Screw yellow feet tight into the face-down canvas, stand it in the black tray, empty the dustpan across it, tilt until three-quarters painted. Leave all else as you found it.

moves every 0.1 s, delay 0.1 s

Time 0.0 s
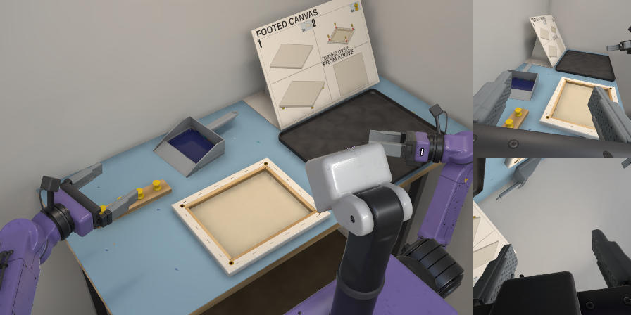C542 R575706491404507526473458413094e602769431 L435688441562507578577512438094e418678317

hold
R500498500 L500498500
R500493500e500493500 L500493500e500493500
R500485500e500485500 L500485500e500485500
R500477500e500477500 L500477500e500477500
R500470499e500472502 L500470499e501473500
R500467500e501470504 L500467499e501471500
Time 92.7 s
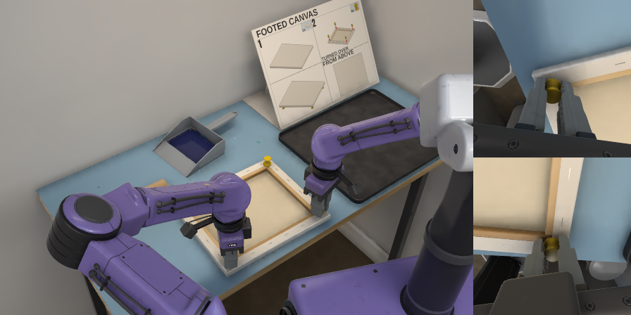C542 R546743467500600500579500562018e603640428 L491743431500600500507500600018e438652376

R500500500500572500500 L500500500500575500500
R500500500500572500500 L500500500500574500500e494516497
R500500500500571500500 L500500500500574500500
R500500500500571500500e477492487 L500500500500574500500e495515497
R500500500500571500500 L500500500500575500500
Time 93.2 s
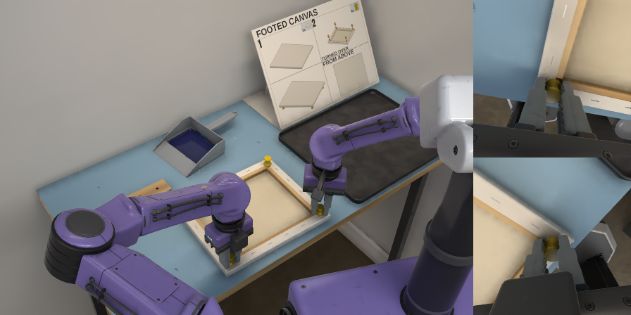C542 R546743467500600500593500465018e593635422 L491743431500600500591500542018e435658375

R500500500500572500500 L500500500500575500500e496514498
R500500500500567500500 L501500500500569500500
R500500500500547500500 L501500500500549500500
hold
R500500500500508500500
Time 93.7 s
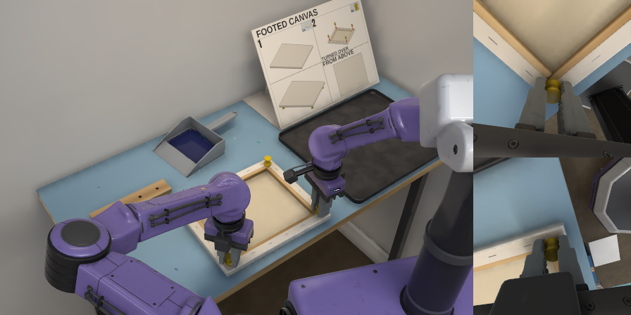C542 R546743467500600500538500408018e585633417 L491743430500600500591500460018e434662375

hold
hold
R499500500500500500513 L500500500500500500513
hold
R500500500
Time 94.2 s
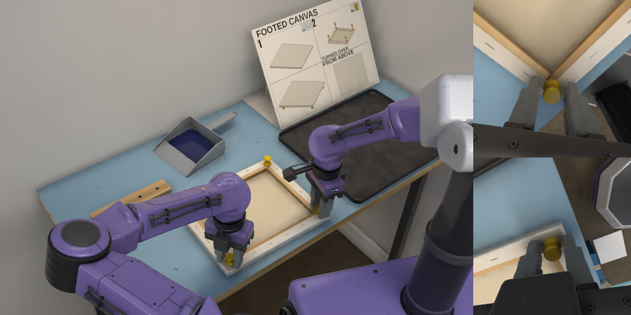C542 R546743467500600500537500407031e585633417 L491743431500600500591500458031e434662375

R500500500500485500500 L500500500500485500500
R501500500500463500500 L500500500500462500500e501497501
R501500500500442500500 L500499500500440500500
R501500500500432500500e525506516 L501499500500429500500
R500500500500429500500 L501499500500426500500
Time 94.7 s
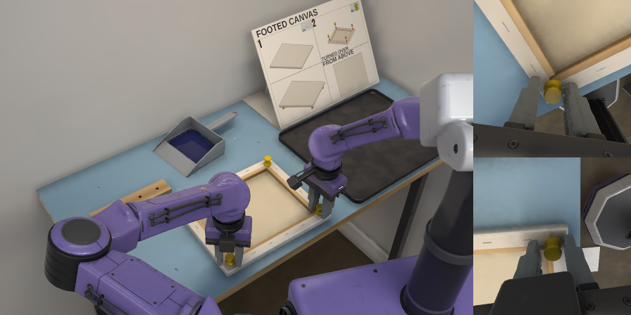C542 R546743467500600500578500438031e590634420 L491743431500600500599500510031e434660375

R500500500500428500500 L501500500500426500500
R500499500500428500500 L500500500500426500500e505487503
R500500500500428500500 L500500500500425500500
R500500500500428500500e525514515 L500500500499425500500
R500500500500428500500 L500500500499425500500
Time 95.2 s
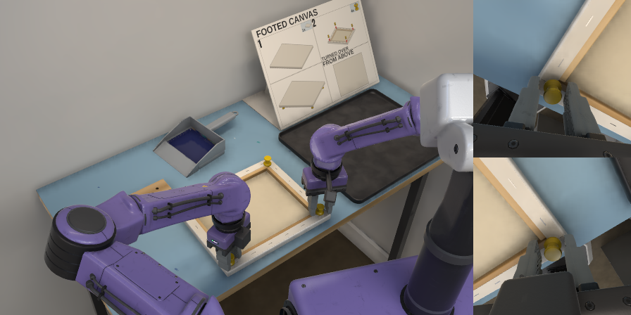C542 R546743467500600500593500536031e600638426 L491743431501600500539500592031e437654376

R500500500500428500500 L500500500499426500500e507485503
R500500500500428500500 L500499500500426501500
R500500500500428500500e521519512 L500499499500426501500e509484503
R500500500500428500500 L500499500500425500500
R501500500500428500500 L500500500500425500500
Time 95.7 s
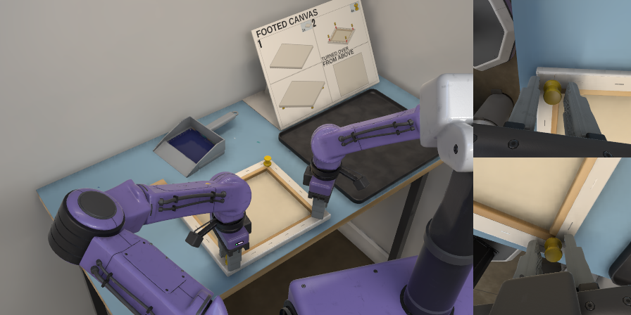C542 R546743467500600500517500599031e609645431 L491743431500600500438500579031e440647377

R500500500500428500500e517520508 L500500500500425500500e513480504
R500500500500428500500 L500500500500426500500
R500500500500428500500 L500500500500426500500e515480504
R500500500500428500500 L500500500500426500500
R500500500500428500500e513521505 L500500500500425500500e521477506
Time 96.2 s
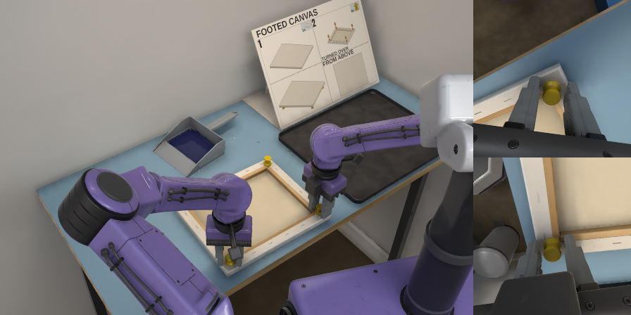C542 R546743467500600500424500565031e615653434 L491743431500600500401500484031e447638379

R500500500500428501500 L500499500500425500500
R500500500500428501500 L500499500500425500500e526477505
R500500500500428501500 L500499500500426500500
R500500500500428500500e509519503 L500500500500426500500e530478505
R500500500501442500500 L500500500500440500500
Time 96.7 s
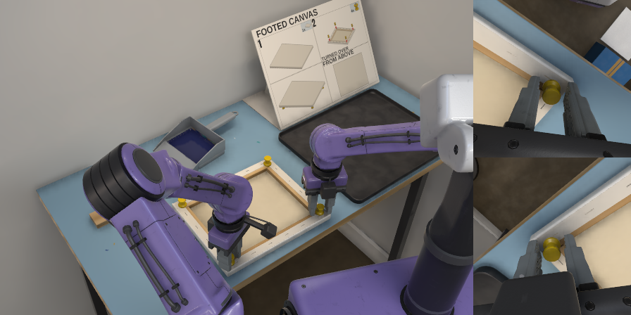C542 R546743467500600500405500468031e619662436 L491743431500600500467500406031e458628382

R500500500500464500500 L500500500500463500500
hold
hold
hold
hold
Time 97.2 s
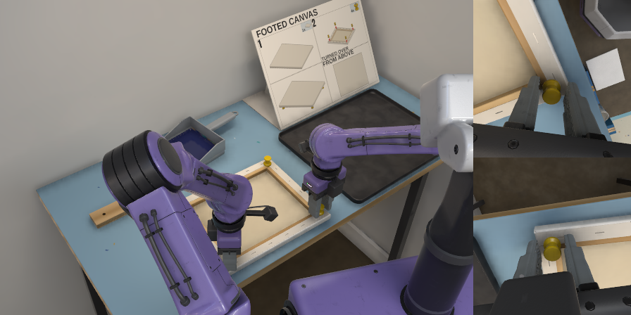C542 R546743467500600500420500440031e620664436 L491743431500600500499500400031e462625382

R500500500500501500469 L500500500500500500469
hold
hold
hold
R500500500500505500500 L500500500500506500500
R500500500500525500500 L500500500500527500500e486508497
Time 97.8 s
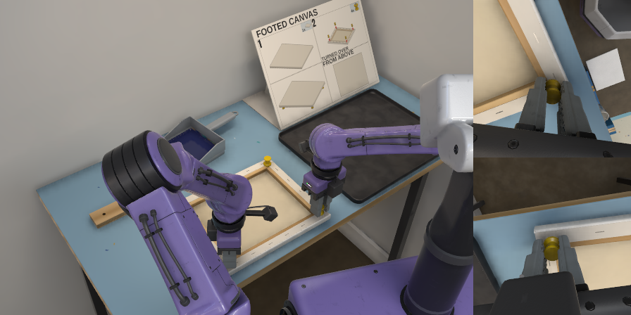C542 R546743468500600500420500440018e620664436 L491743431500600500499500400018e462625382

R500500500500547500500 L500500500500549500500
R500500500500564500500e495484498 L500500500500566500500e469521494
R500500499500570500500 L500500500500572500500
R500500499500572500500e492483497 L500500500500574500500e469526493
R500500500500572500500 L500500500500574500500
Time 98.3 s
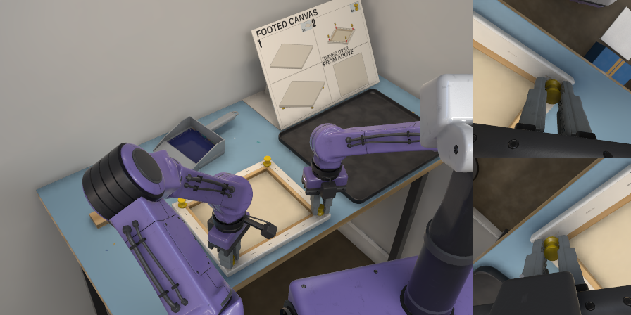C542 R546743468500600500400500508018e618658435 L491743431500600500431500427018e452633381

R500500500500572500500 L500500500500574499500e475526493
R500500500500572500500 L500500500500575500500
R500500500500572500500e487481494 L501500500500575500500e480524494
R500500500500572499500 L501500500500575500500
R500500500500572500500e484482493 L501500500500574500500e484523495
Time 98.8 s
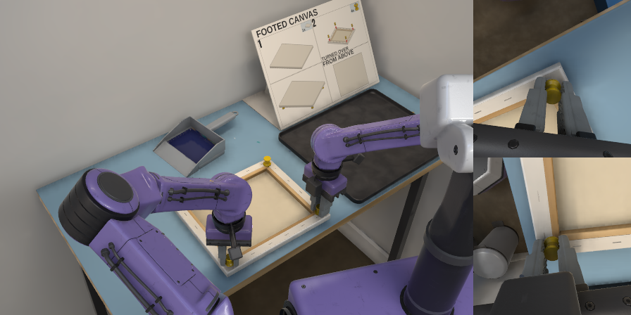C542 R546743467500600500456500590018e613649433 L491743431500600500403500526018e443643378

R500500500500572500500 L500500500500574500500
R500500500500572500500e482483492 L500500500500574500500e488520495
R500500500500573500500 L500500500500575500500
R500500500500573500500 L500500500500575500500e490519496
R500500500500573500500 L500500500500575500500
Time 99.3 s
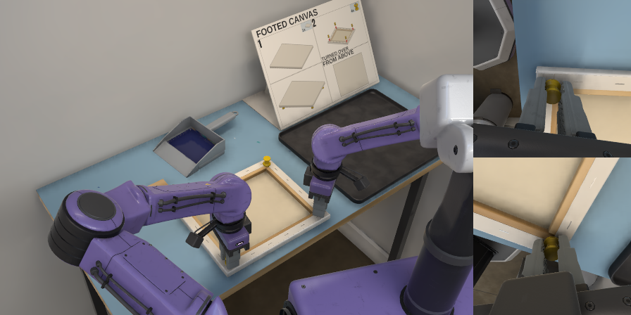C542 R546743467500600500555500584018e605642429 L491743431500600500476500597018e438651377

R500500500500572500500 L500500500500574500500
R500500501500572500500e478487488 L500500500500574500500e494516497
R500500501500572500500 L500500500500574500500
R501500501500572500500 L500500500500575500500e494517497
R501500501500572500500 L500500500500575500500
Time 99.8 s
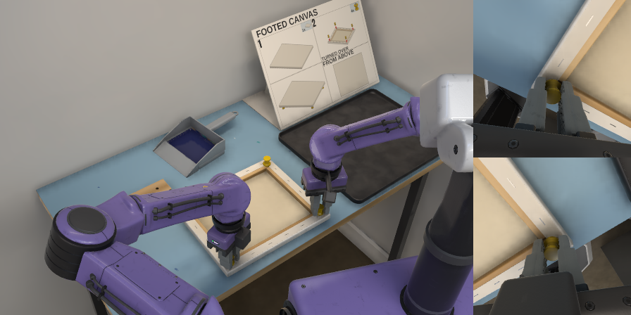C542 R546743467500600500600500495018e595636424 L491743431500600500573500568018e435657375

R501500500500572500500 L500500500500575500500
R501500500500572500500 L500500500500574500500e496512497
R501500500500567500500 L500500500500569500500
R501500500500547500500 L500500500500549500500
hold
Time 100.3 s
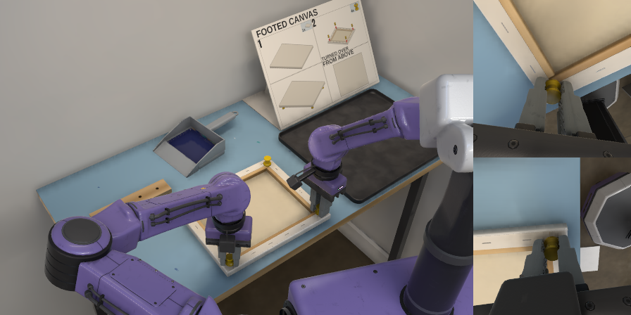C542 R546743467500600500549500413018e586633417 L491743431500600500596500471018e434662375

hold
hold
hold
R500500500500500500513 L500499499500500500513
hold
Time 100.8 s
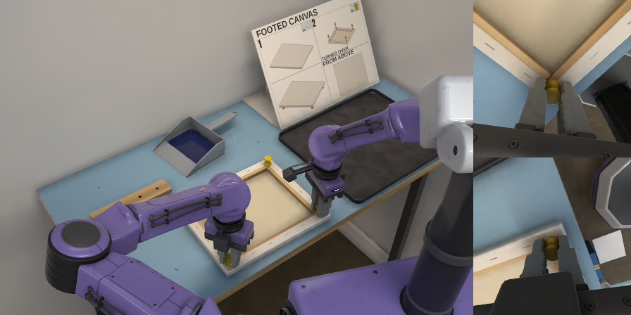C542 R546743467500600500537500407027e585633417 L491743431500600500591500458027e434662375

R500500500
R500500500 L500500500
R500500500500495500500 L500500500500495500500
R500500500500475500500e510501507 L500500500500474500500e501499501
R500500500500453500500 L500500500500451500500
R501500500500436500500 L501500500500434500500
